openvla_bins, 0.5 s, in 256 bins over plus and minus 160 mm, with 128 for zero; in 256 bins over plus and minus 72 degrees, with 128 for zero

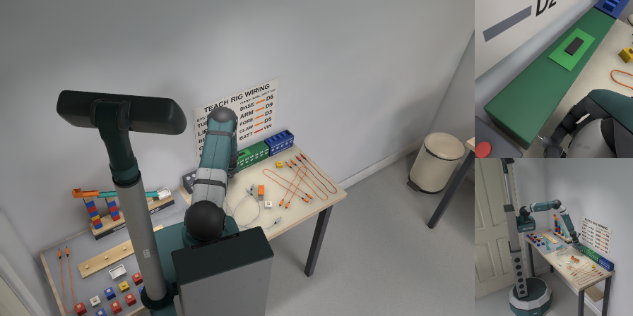R -64 92 1888, -50 62 60, 71 -11 70, 0, tips 18 38 105, 18 58 107, 7 45 62. Base. Camera 1449, 1 -70 -71

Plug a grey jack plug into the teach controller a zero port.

123 122 134 127 129 129 0 128 127 128 128 128 128 128 128 128 128 128 128
